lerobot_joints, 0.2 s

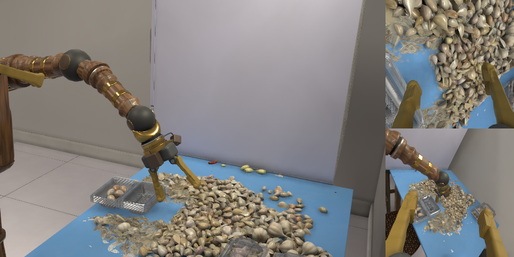R joints 157 50 51 131 67 22 54, 449 -87 367, 70 63 -33, 71 -68 21, 100. L joints 109 -5 23 45 137 39 128, 725 107 71, 52 3 -85, 85 4 52, 100. Torso joints 205. Camera 1131 -857 589, -34 89 -31, 93 38 5
{"right_j1.pos": 156.6, "right_j2.pos": 50.3, "right_j3.pos": 50.5, "right_j4.pos": 130.8, "right_j5.pos": 67.4, "right_j6.pos": 22.1, "right_j7.pos": 54.4, "right_grip.pos": 100, "left_j1.pos": 109.0, "left_j2.pos": -5.4, "left_j3.pos": 23.3, "left_j4.pos": 44.8, "left_j5.pos": 136.7, "left_j6.pos": 39.1, "left_j7.pos": 128.1, "left_grip.pos": 100, "t1.pos": 204.5}

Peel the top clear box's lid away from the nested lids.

{"right_j1.pos": 156.6, "right_j2.pos": 50.3, "right_j3.pos": 50.5, "right_j4.pos": 130.8, "right_j5.pos": 67.4, "right_j6.pos": 22.1, "right_j7.pos": 54.4, "right_grip.pos": 100, "left_j1.pos": 111.3, "left_j2.pos": -5.1, "left_j3.pos": 23.2, "left_j4.pos": 47.6, "left_j5.pos": 136.6, "left_j6.pos": 38.9, "left_j7.pos": 129.0, "left_grip.pos": 100, "t1.pos": 204.5}
